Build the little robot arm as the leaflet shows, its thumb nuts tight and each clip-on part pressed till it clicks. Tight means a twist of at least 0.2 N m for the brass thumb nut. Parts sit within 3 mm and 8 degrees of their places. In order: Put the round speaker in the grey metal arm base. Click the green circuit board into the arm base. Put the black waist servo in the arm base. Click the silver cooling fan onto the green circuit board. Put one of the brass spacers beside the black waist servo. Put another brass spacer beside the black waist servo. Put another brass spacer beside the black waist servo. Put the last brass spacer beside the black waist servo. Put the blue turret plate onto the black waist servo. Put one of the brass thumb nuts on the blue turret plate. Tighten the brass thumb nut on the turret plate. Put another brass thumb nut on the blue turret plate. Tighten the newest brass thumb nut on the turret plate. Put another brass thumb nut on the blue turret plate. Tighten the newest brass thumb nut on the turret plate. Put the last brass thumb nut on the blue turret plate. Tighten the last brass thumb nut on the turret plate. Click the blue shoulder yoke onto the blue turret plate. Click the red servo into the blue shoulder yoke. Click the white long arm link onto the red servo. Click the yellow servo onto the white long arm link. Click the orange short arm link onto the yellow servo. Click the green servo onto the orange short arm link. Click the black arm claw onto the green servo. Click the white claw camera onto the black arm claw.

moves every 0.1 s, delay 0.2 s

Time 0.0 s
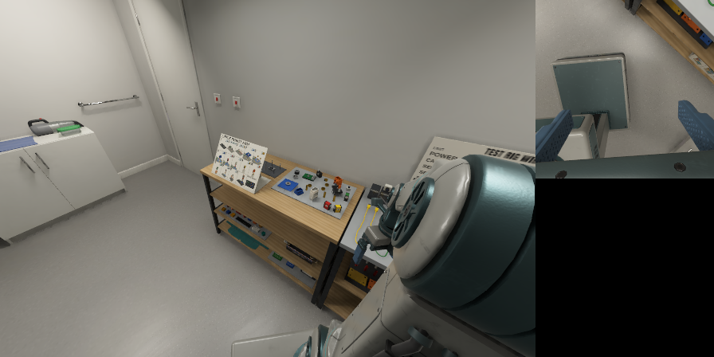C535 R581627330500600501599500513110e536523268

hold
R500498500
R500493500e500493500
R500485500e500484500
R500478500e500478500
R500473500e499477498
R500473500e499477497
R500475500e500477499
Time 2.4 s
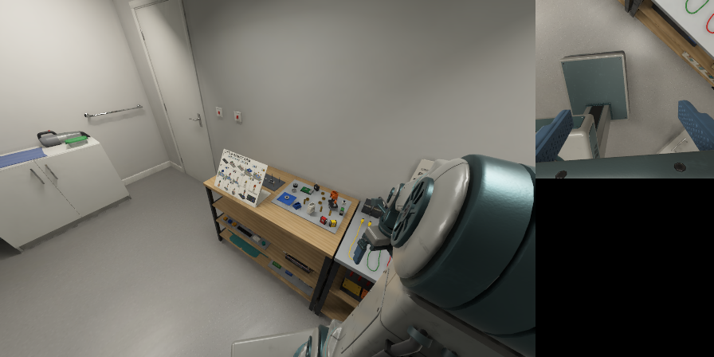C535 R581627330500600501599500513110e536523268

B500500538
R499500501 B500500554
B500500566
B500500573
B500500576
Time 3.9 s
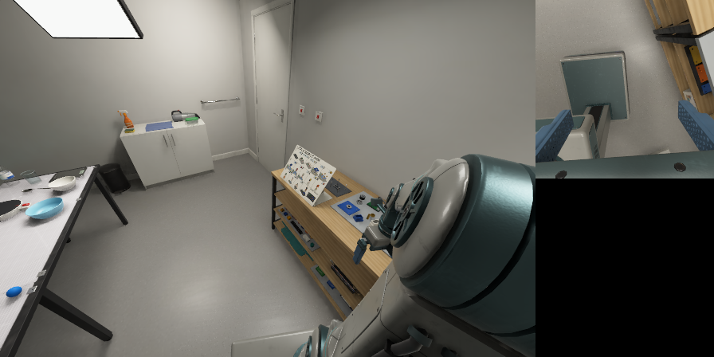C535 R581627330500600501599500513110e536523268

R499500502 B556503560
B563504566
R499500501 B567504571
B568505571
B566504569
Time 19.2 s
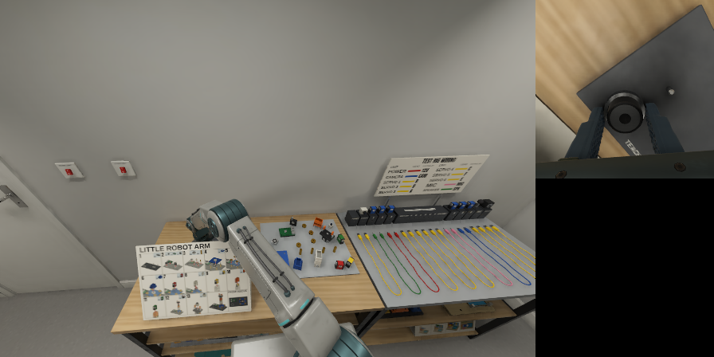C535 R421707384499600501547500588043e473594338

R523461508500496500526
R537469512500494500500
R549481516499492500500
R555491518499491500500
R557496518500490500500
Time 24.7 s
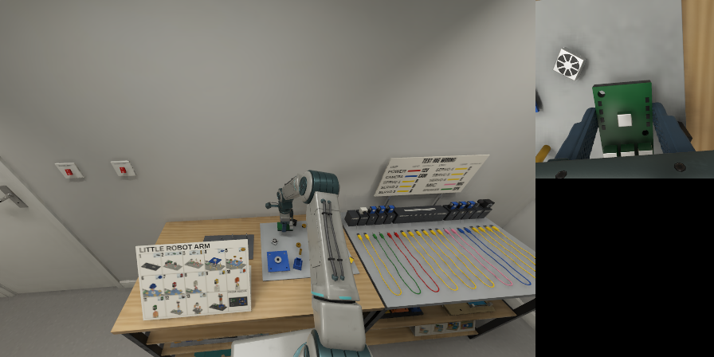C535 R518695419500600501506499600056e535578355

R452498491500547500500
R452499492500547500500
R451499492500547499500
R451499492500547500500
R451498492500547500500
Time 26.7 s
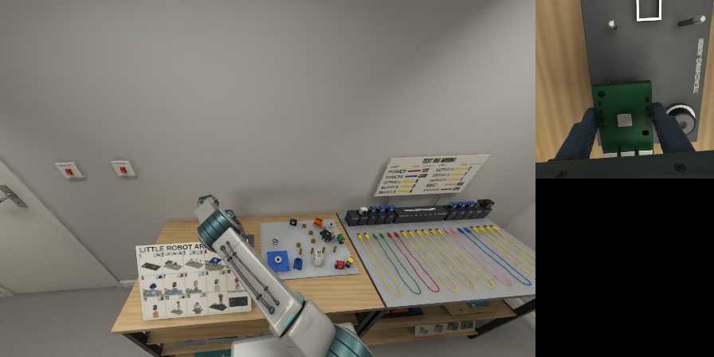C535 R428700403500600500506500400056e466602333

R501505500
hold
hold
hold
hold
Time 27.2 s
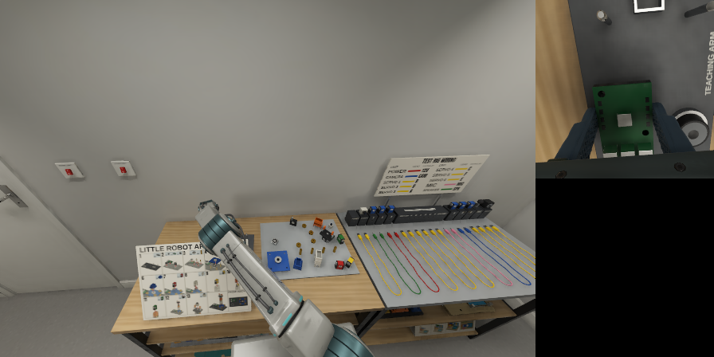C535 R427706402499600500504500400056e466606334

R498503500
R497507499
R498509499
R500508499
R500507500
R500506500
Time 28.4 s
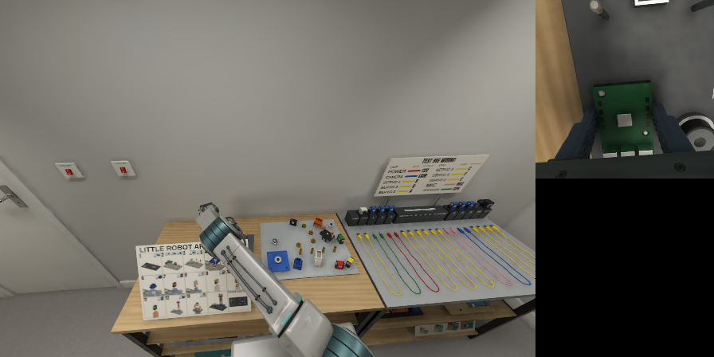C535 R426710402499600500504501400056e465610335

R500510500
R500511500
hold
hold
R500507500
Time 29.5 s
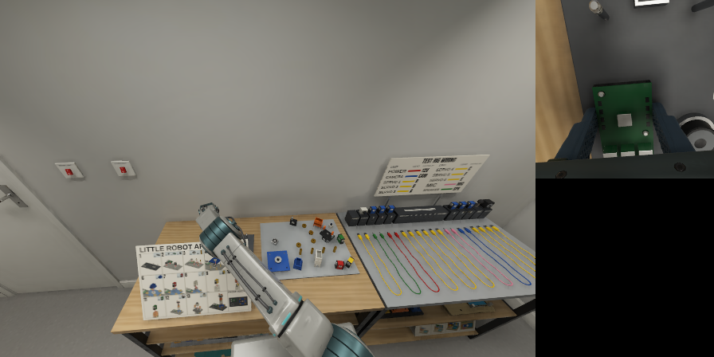C535 R427710402499600500504501400056e466609335

hold
hold
R500495500500500500510
R500495500500500500509
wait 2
R500497499
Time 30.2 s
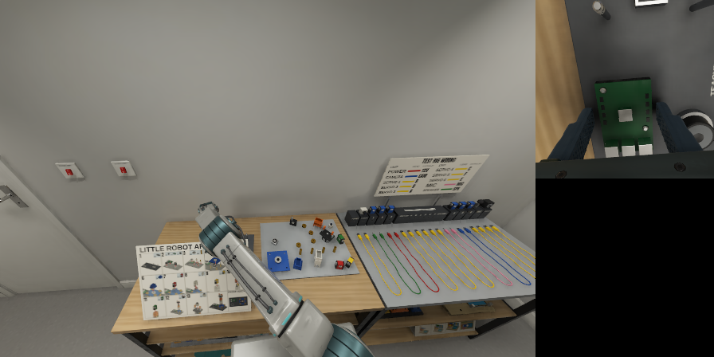C535 R426708403499600501504501400065e465608335

R500487499
R503474500
R509463500500501500500
R521461500500502500468
R537468499500504500500
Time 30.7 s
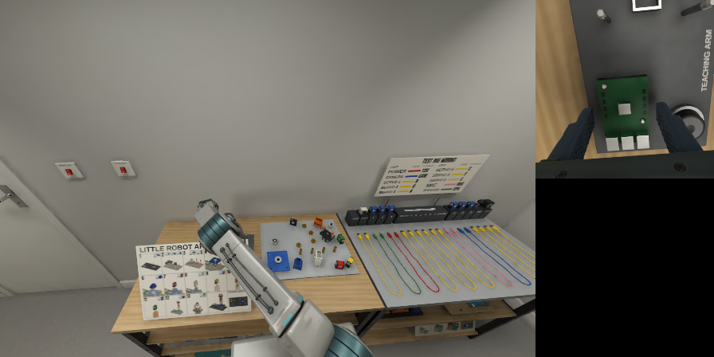C535 R427702402499600501504501400065e466604334

R550479499500505500500
R556487501499506500500e515468499
R558492503499506499500e517476503
R557495505500506499500
R557495507500506500500
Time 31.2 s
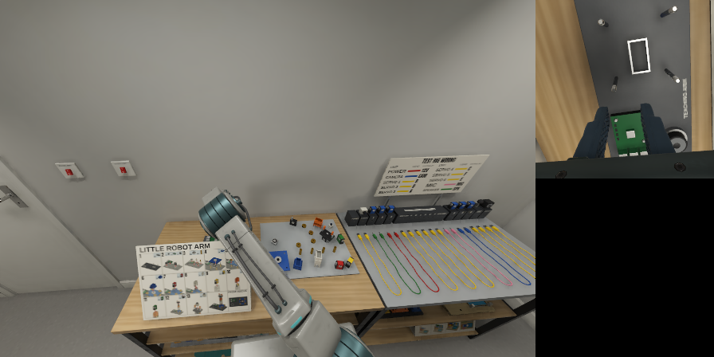C535 R449689403499600501496501400033e471584332

R558494508500506500500
R557494511499506500500
R556494513500506500500
R556495515500506500500
R556494517500506499500
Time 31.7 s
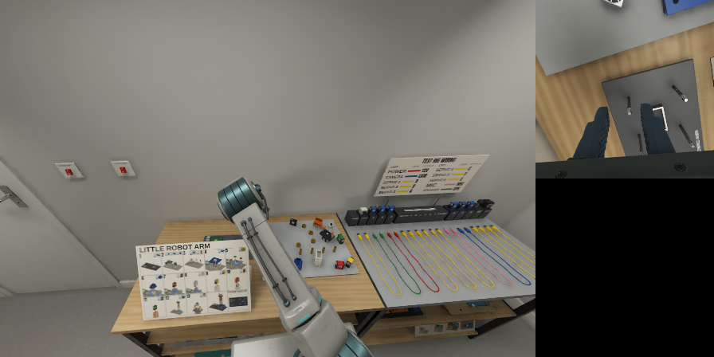C535 R477687408499600501485500401033e483575337

R555494519500506499500
R553495521500506500500
R553495523500506500500
R553494525500506500500
R551494527500506500500
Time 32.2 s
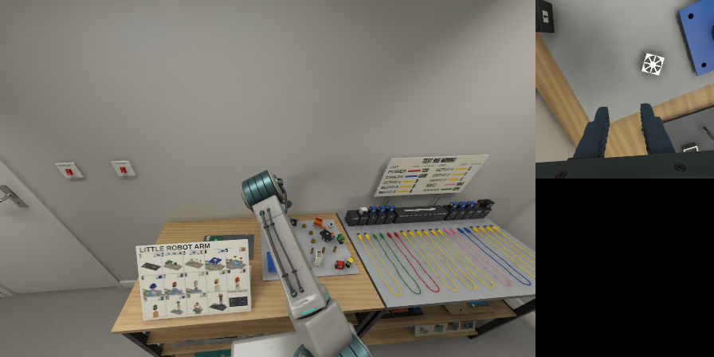C535 R505684418499600501475501403033e496575345

R550495528500506500500
R546499527500506500500
R539505524500505500500
R528512519500504500500
R516519512
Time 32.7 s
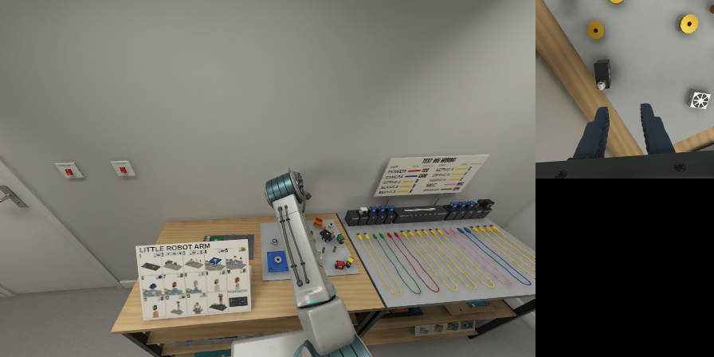C535 R530682431499600500465500406033e512582354

R506521505
R501516501
R500508500
hold
R500501500
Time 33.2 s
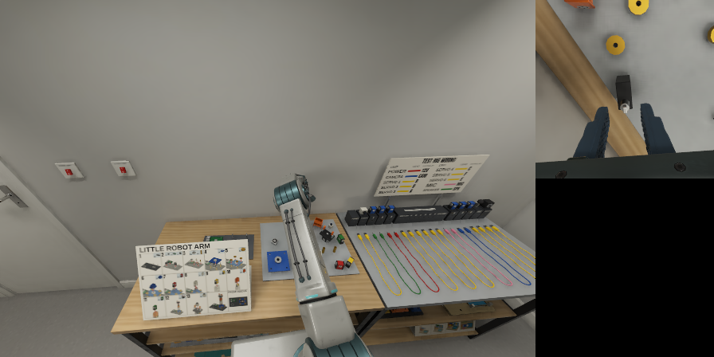C535 R536690436499600500462500407033e518592359

hold
hold
R500508500
R500517500
R500526500
R500528500501499500500
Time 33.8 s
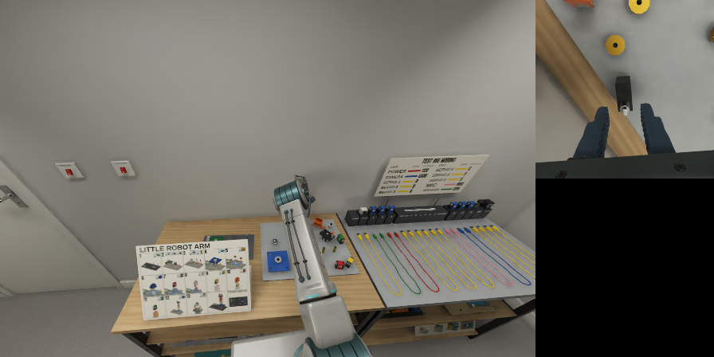C535 R536693436499600501463500407033e518593359

R501528499
R501523500
R500517500
R499510500
R500505500
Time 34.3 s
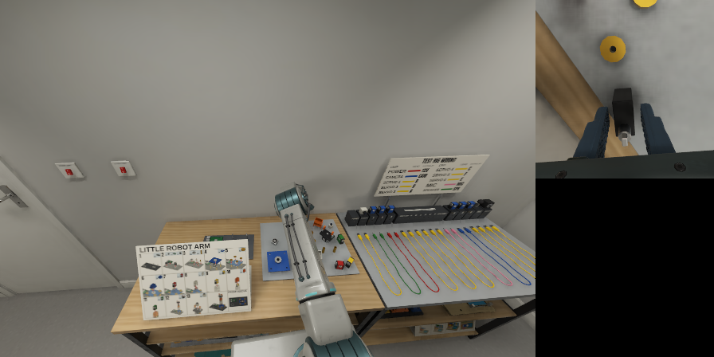C535 R536705436500600501463501407033e519602361

R500501500
hold
R499499500500500500468
hold
hold
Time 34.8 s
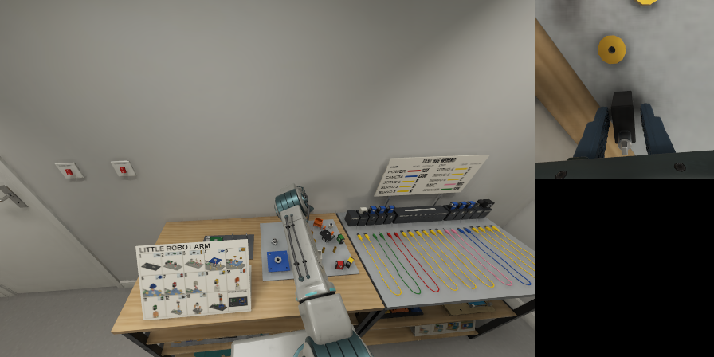C535 R536707436499600501463501407033e519604361

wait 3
R500490500
R499479499500498500500
R492467496500490500500
R485465492499481500500e488469490
R475472488499468500500e485470489
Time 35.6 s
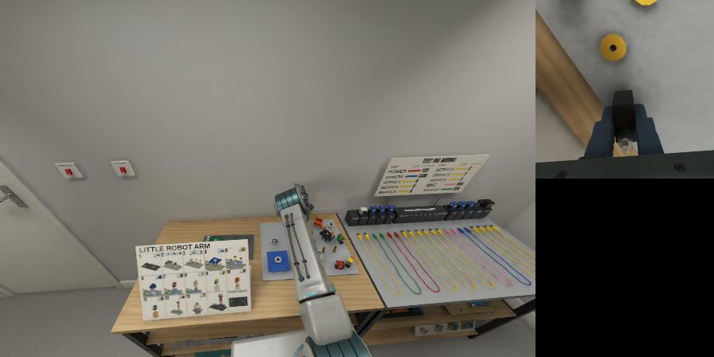C535 R536704436499600501464501407019e519601361

R468484484499458500500
R463492481499452500500
R461494481499451500500
R461496481499450500500
R461496481500450501500
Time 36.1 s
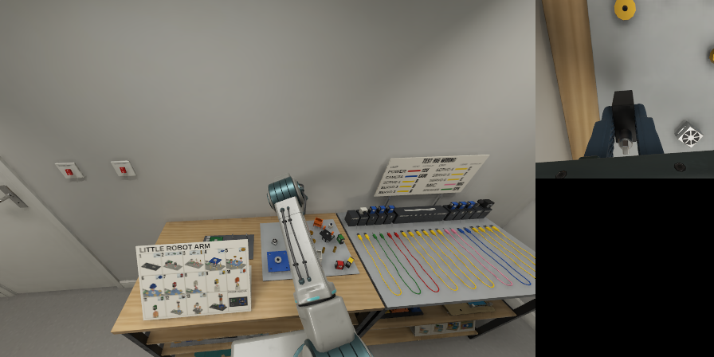C535 R523692429499600501521501402019e512586355

R462496481500450501500
R462495481499450500500
R461496481499450500500
R461496481499450500500
R462496481500450501500
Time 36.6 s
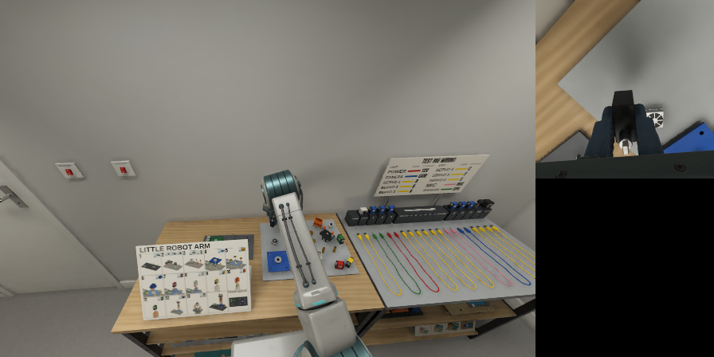C535 R503690419499600500589501454019e508577350

R462496481500450501500
R462496481500450500500
R461495481500450500500
R461496481499450500500
R462496481499450501500
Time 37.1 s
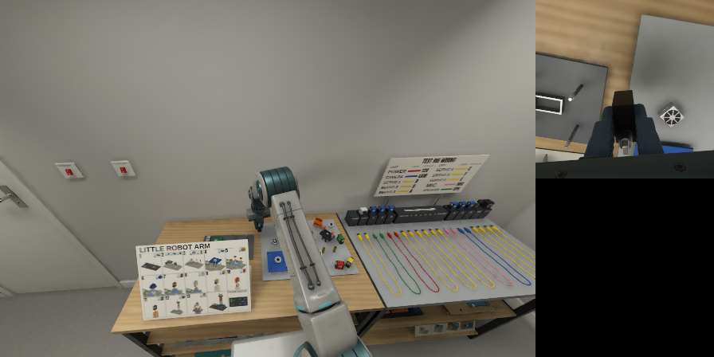C535 R484688409500600500592500539019e505572346

R463498482500451501500
R465501483500454501500
R469513485500460500500
R476525488500469500500
R485531493500480500500
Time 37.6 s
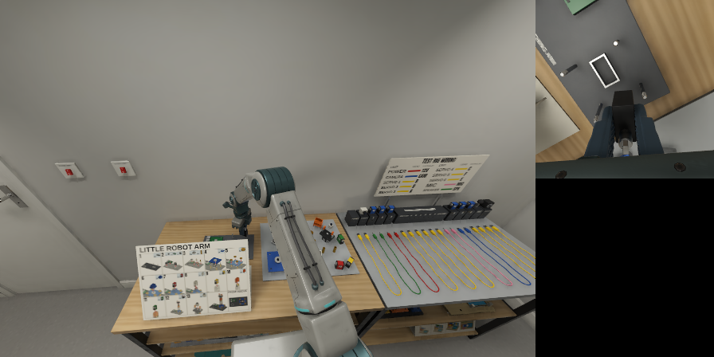C535 R465687400500600500530500595019e503571345

R493528497500490501500
R498521499
R500514499
hold
hold
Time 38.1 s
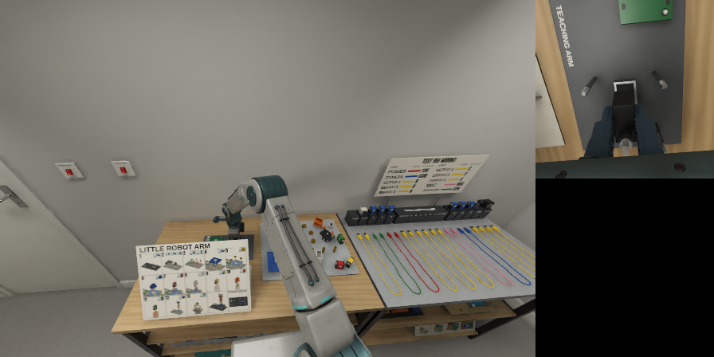C535 R458700396499600499497501600019e499580348

hold
hold
R500504501
R501508502501499499500
R501510502
R500509501
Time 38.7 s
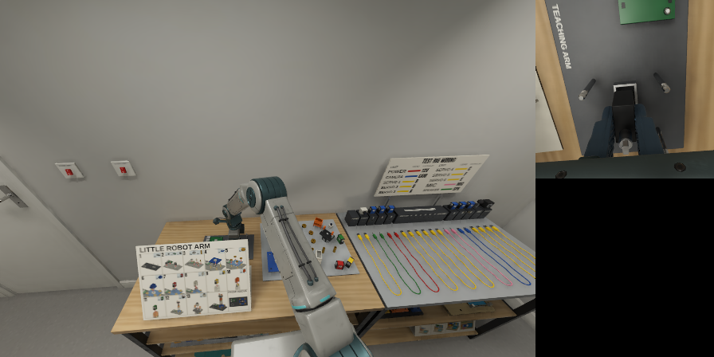C535 R458702396499600500498500600019e499581349

R500509500
R501508500
R501505500
hold
hold
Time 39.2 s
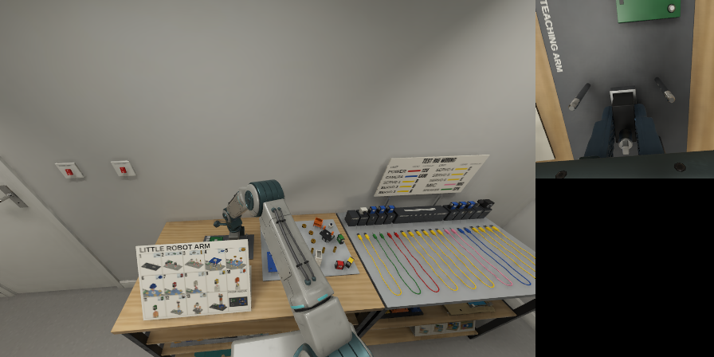C535 R458707396500600500497500600019e497584350

R500501500500500500510
R500501500500500500509
hold
hold
R501495499
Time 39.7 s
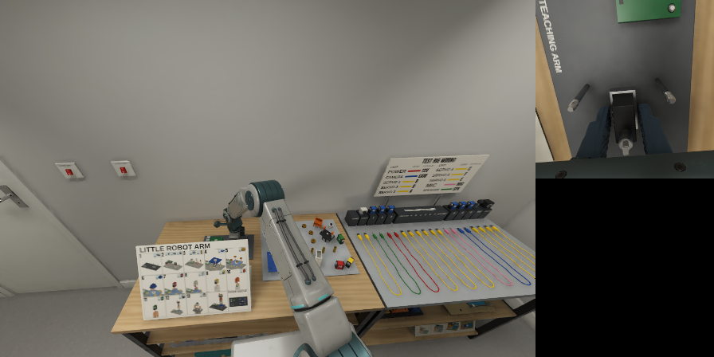C535 R458707397500600501497499600028e498585350

R501487500
R502476500500501500500
R505466501500502500500
R515464502500506500514
R529468503500510500500
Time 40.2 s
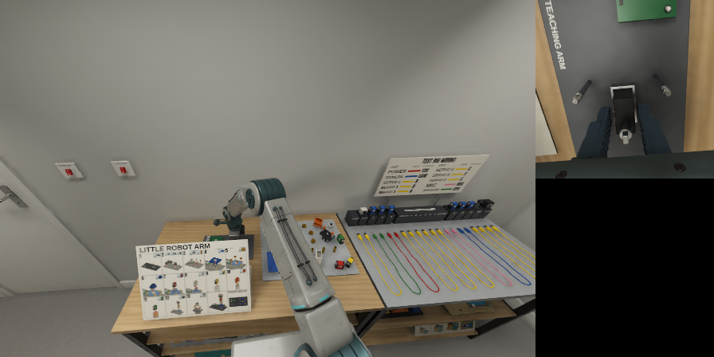C535 R458702396500600501497499600028e499581349

R542478505499514500500
R550489506499517500500
R554496507500519500500
R554499506500519500500
R553498506500518500500
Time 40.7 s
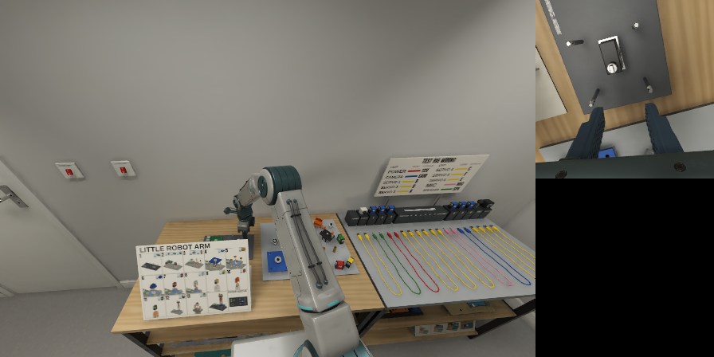C535 R474689399500600500516500599042e509569346

R552499506500518500500
R547502506500516500500
R540509504500514500500
R527517503500509500500
R514521502500505500500
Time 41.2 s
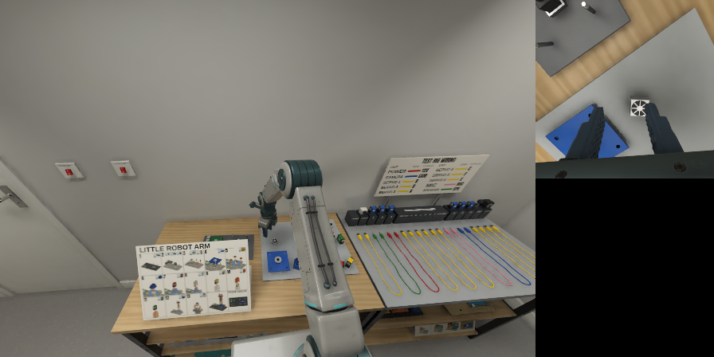C535 R500689402499600501546500589042e521565346

R505519501
R501514500
R500508500
hold
hold
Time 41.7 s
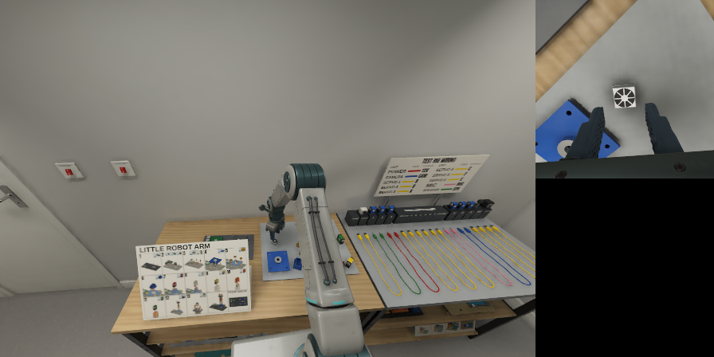C535 R508697403499600501554500584042e524570350

hold
hold
R500510500
R500520499
R500527499
R500525500
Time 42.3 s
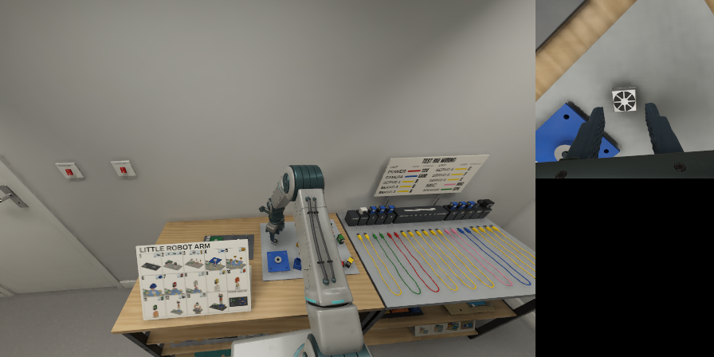C535 R507700404499600501554500584042e524571351

R500520500
R500513500
R500506500
hold
hold
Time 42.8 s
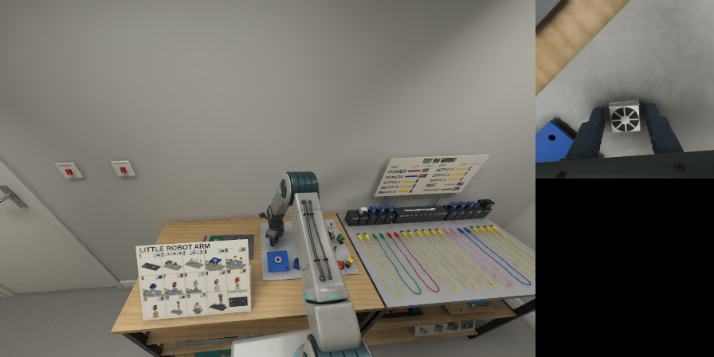C535 R507711403499600501554500584042e523579355

R500500500500500500460
R500500500500500500460
R500500500500500500470
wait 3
R500490500
R499479500
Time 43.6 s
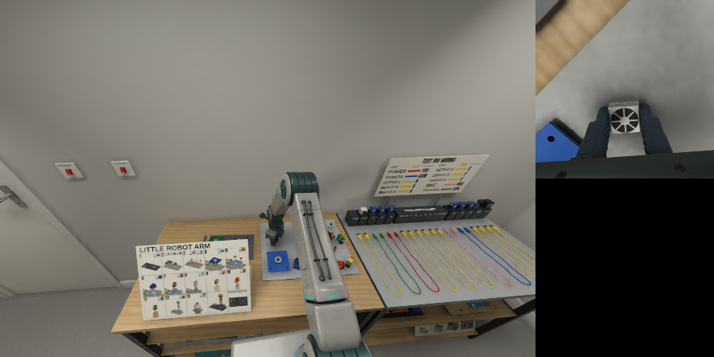C535 R507711403499600501554500584029e523580355

R494465500500498500500
R486459500500497500500
R471460501500494499500e484477484
R458468500499491499500e477485487
R448480500499489500500e473496492
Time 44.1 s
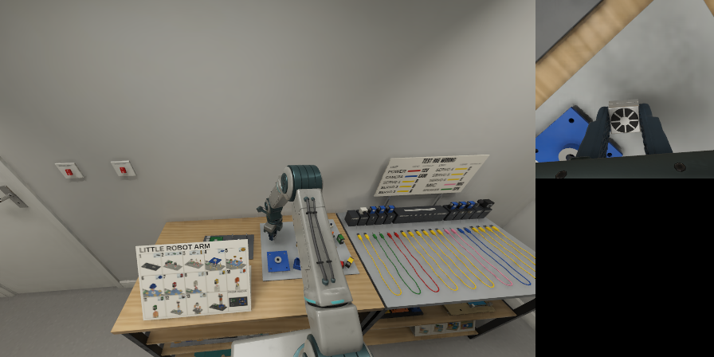C535 R504697403499600501552499586029e523571350

R444490501500488500500
R442498501500488500500
R440500501500487500500
R441502500500487500500
R441501500501487501500
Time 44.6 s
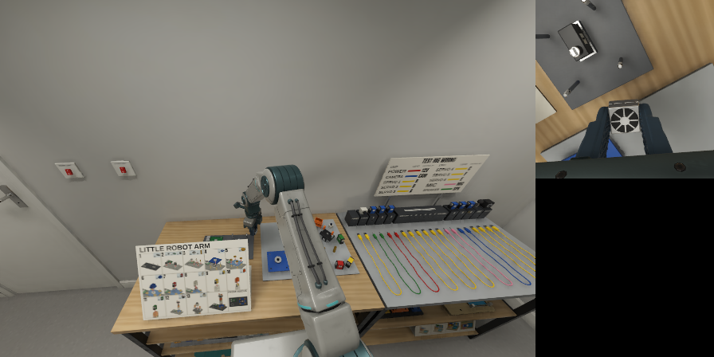C535 R477689403500600500534500594029e509570346

R442501500500488501500
R441501501500488500500
R442502501500488500500
R443504500501488500500
R452513500501489500500
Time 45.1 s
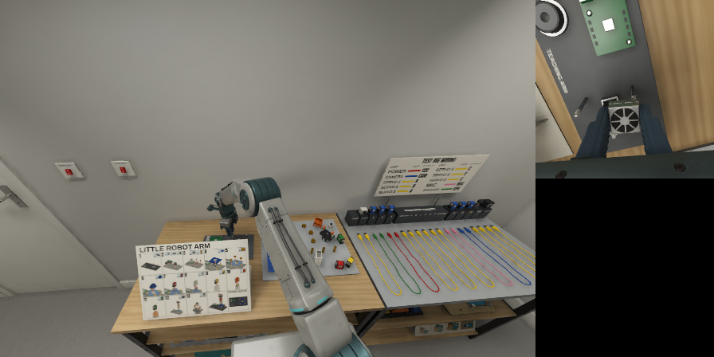C535 R447690403500600500512500599029e494580346

R462522500500491500500
R477528501500495501500
R488526501
R497519500
R499512500
